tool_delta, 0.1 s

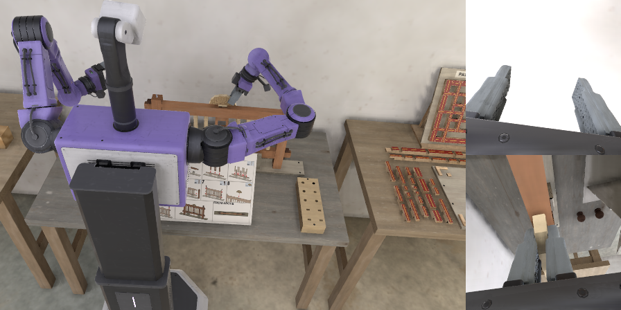R 59 904 1257, -43 90 1, -4 -1 -100, 13. L -396 813 1299, 70 -14 70, -3 97 23, 74. Base. Camera 1276, 5 69 72, 100 -7 0

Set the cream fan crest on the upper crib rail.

R506500512500500500487 L500500500 B500500500
